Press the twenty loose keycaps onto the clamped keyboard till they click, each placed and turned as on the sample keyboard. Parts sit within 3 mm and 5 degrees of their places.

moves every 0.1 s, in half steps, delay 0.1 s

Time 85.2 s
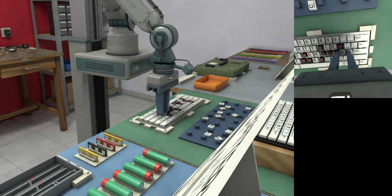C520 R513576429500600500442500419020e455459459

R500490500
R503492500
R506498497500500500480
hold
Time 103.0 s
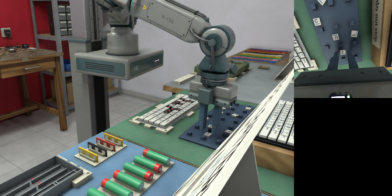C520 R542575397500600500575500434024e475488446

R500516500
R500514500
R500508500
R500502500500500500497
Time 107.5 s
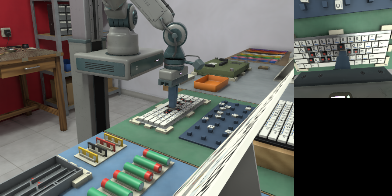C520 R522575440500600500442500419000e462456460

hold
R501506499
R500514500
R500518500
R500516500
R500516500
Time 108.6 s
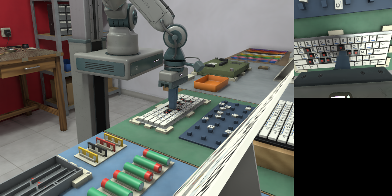C520 R522576440500600500442500418000e462457460

R534472460500462500500
R558484433500438500500
R576492414499420499500
R582498406499412499500
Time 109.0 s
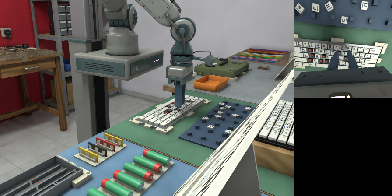C520 R531571430500600500472500404024e464465455

R584502405500408500500
R584506405499408501500
R582510409497412500500
R567516425497428500500
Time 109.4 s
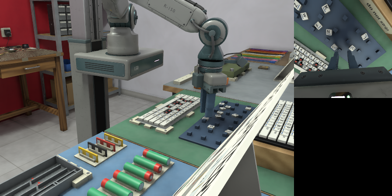C520 R548572411500600501536501407024e478483447

R549520444499446499500
R525516469499470499500
hold
hold
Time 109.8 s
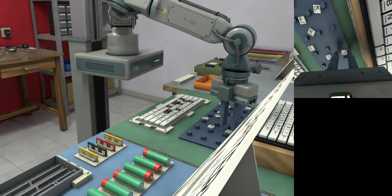C520 R557575401500600501564501423024e487492446

R500498500497500500500
hold
R500500500
R500506500
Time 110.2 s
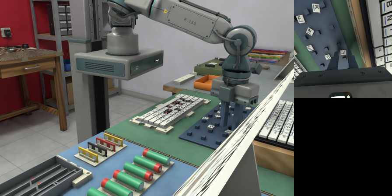C520 R557575401500600500564500423024e486491446

R500512497500502500500
R501516499
R501514499
hold
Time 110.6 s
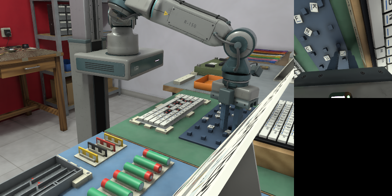C520 R557577401500600500564500423024e487493446

R499502499500500500497
R499500501500500500496
R499500501500500500497
hold
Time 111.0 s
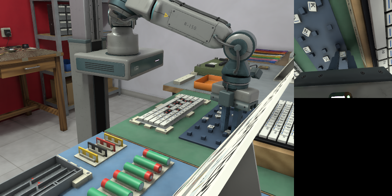C520 R557578401500600500564500423018e487493446

R500500500500500500497
hold
R500500500
hold
R500496500
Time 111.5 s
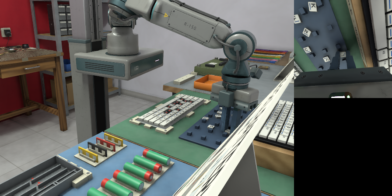C520 R557578401500600500564500423016e487493446

R500484500
R499472501500502500500
R490470507500520500500
R479476516500542500500
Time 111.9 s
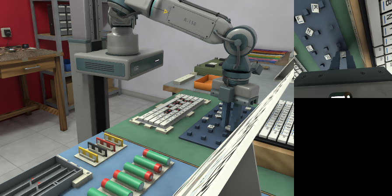C520 R556573401500600500560500420016e486490446

R468486527500568500500e466454507
R459490535500588500500e461444511
R453494538501598499500
R452496539503600500500
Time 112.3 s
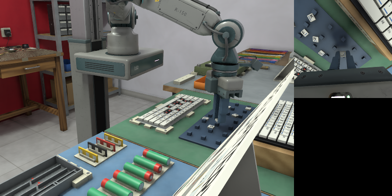C520 R548571407500600499506499400016e478479448

R450496540503600500500
R453496540501600501500
R452498539501600501500
R452500539503600500500
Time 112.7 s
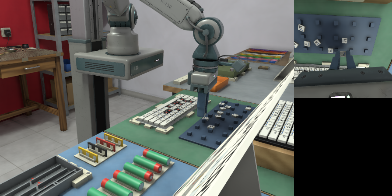C520 R538571416500600500439499421016e472468452

R452502539501600499500e468460521
R452502539500600500500e469466520
R452502539501600501500e465474518
R453502538503600500500e469472520
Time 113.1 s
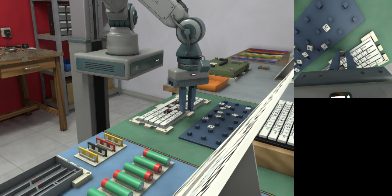C520 R528571424500600499402500481016e465461457

R452506539501600499500e468476518
R453508538500598500500e470478517
R462512532501580501500e471490510
R474514521503558500500
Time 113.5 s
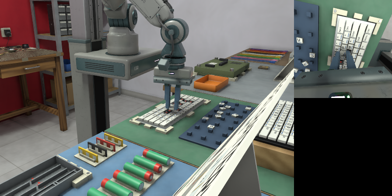C520 R519573431500600499411500545016e459456460

R485510511501532499500
R496504504500512500500
R499500501
hold
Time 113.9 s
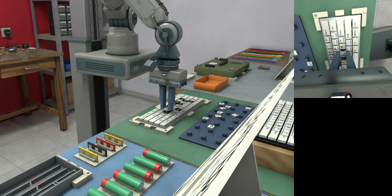C520 R517574433500600500418500558016e459456461

R500500500500500500492
R500504500500500500492e496508496
R501508499500500500492e490516492
R500512500e488520490
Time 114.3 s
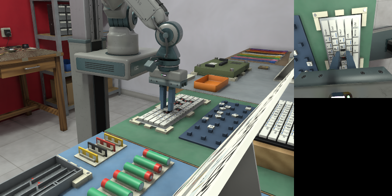C520 R517575433500600500418500558016e458457460

R500510500e489518491
R500506500
R500502500500500500510
R500500500500500500505
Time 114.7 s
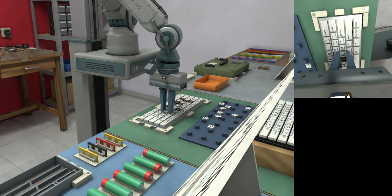C520 R517576433500600500418500558016e456460459

hold
hold
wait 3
R500494500
R500490500
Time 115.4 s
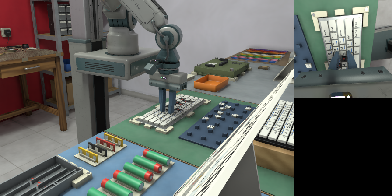C520 R517576433500600500418500558021e456460459

R500492500
R500498500500500500479
hold
hold
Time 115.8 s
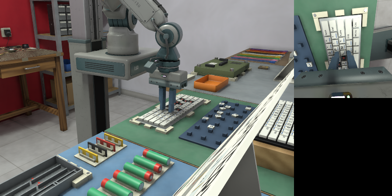C520 R517575432500600500418500558000e456459459

hold
hold
R501506501
R501514501
R500516500
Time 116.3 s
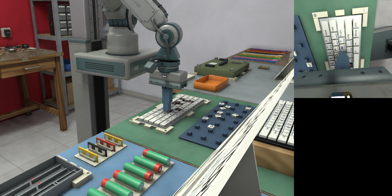C520 R517576433500600500418500558000e457460459

R499516499
hold
hold
R497496500
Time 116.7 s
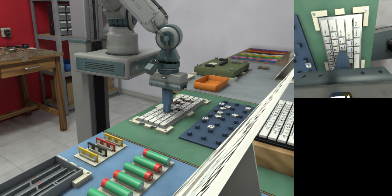C520 R517577433500600500418500558000e457460458

R500480497500500500524
R519468485
R541470468
R569484445
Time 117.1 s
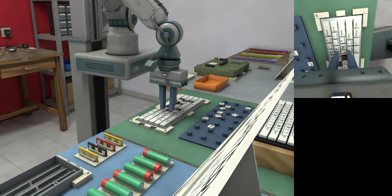C520 R519572431500600500418500558024e458459459

R585496430
R597502425
R595508426
R578516440
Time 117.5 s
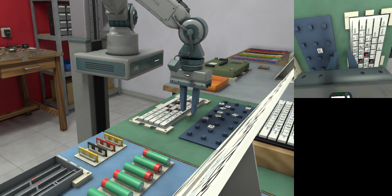C520 R537571416500600500418500558024e473470452

R554522456
R528516474
hold
hold
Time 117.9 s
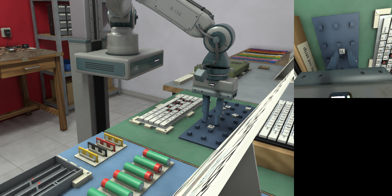C520 R547575409500600500418500558024e480477449

hold
hold
R500508500500498500500
R500514500
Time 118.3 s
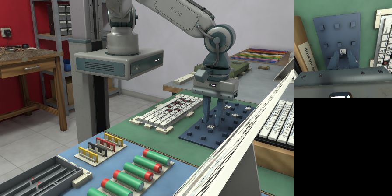C520 R547575409500600500418500557024e480477449

R500516500
R500512500
R500508500
R500504500500500500497
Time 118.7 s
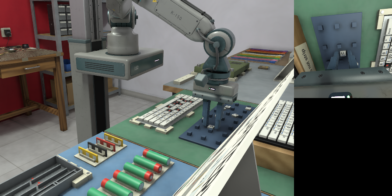C520 R547578408500600500418500557024e480479449

R500500500500500500496
hold
R500498500500500500497
hold
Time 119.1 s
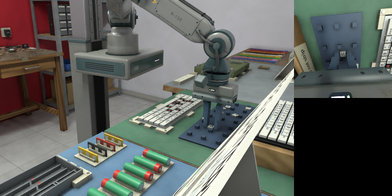C520 R547578408500600500418500557017e480479449

R500500500500500500497
hold
hold
R500498500
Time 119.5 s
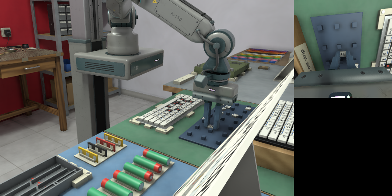C520 R547578408500600500418500557016e480479449

R500484500
R499470501500498500500
R492468512500484500500
R483476526500464500500
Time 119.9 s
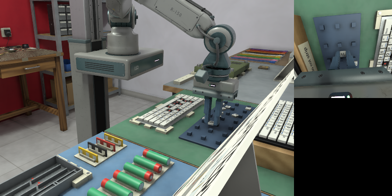C520 R546573409500600500416500554016e479476449

R473484541500440500500
R465488551500424500500
R462494556500416500500
R461496558500414500500
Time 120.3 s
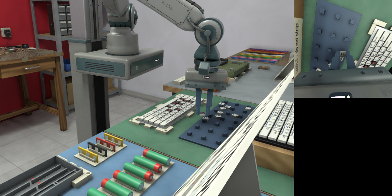C520 R540571419500600500400500506016e469471451

R462500559500412500500
R461502558500412500500
R461504558500414500500
R462508556500418500500
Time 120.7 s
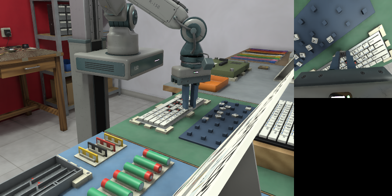C520 R532571431500600500416500446016e458469453

R470514547500432500500
R479518533500450500500
R489512518501472501500
hold
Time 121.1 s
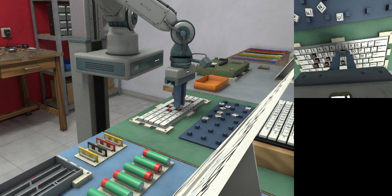C520 R527574438500600500442500419016e453470454

R500500500
hold
R500502500500500500492
R499506501500500500492
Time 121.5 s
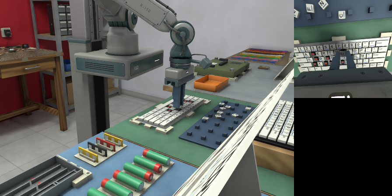C520 R527574438500600500442500418016e453470454

R499510501500502500492
R499512499
R500510500
R500506500
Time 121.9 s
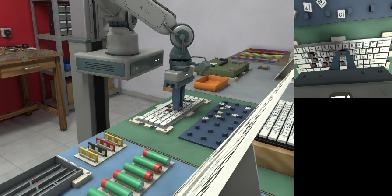C520 R527576438500600500442500419015e454472453

R500502500500500500510
R500502500500500500505
R500500500
R501496501
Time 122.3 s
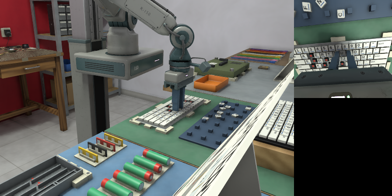C520 R527577438500600500442500419021e454472453

R500490500
hold
R500496500500500500479
hold
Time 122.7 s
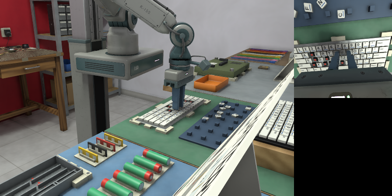C520 R527575438500600500442500419000e453471454

R500502500
R500508500
R500514500
R500516500
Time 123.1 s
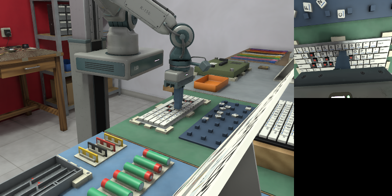C520 R527576439500600500442500419000e454472453

R500516500
R500516500
hold
hold
R500498500
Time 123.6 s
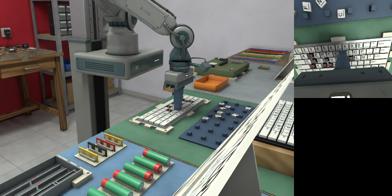C520 R527577439500600500442500419000e454472453

R504480499500500500530
R521470497499496499500
R544470492499492499500
R573484485500488500500
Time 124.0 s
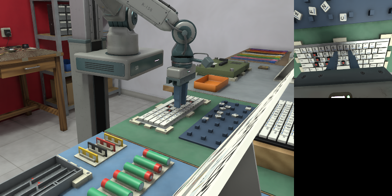C520 R531572438500600499444500417030e456470454

R594492482501484501500
R604498481500482500500
R606502479500480500500
R604506481500480500500
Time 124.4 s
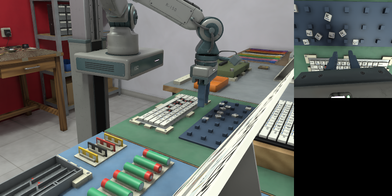C520 R551571433500600500455500411030e473476449

R601510481500482500500
R584516485499486499500
R560520489499490499500e564516504
R530514494e538500506
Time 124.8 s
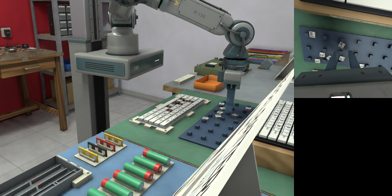C520 R569574430500600501464501407030e490483448

R510504496
R500500500
hold
R500502500
